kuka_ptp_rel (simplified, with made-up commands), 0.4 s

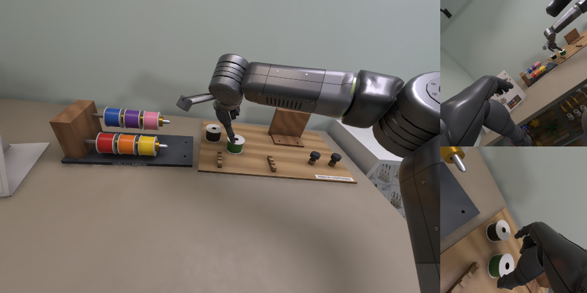R joints 140 37 -118 88 72 -76 53, 669 -284 879, -2 -36 -93, 99 -15 3, 61, tips 15 -5 124, 15 98 125, 6 44 74, -10 40 66, -22 39 59. L joints 150 108 -37 128 136 -97 22, 201 331 1066, 45 -21 -87, -79 37 -50, 96, tips 15 12 123, 21 -106 124, 4 -106 125, -13 -107 122, -28 -104 102. Torso joints 96. Base. Head -24 20. Camera 242 -37 1170, 71 -39 -59, -39 -91 13

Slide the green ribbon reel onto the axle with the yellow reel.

R: PTP_REL {A1 0.51, A2 0.57, A3 -2.38, A4 1.33, A5 -2.47, A6 -3.70, A7 -2.91}
R: GRIP(61.1)
L: PTP_REL {A1 0.00, A2 0.03, A3 -0.05, A4 0.01, A5 -0.01, A6 0.02, A7 -0.03}
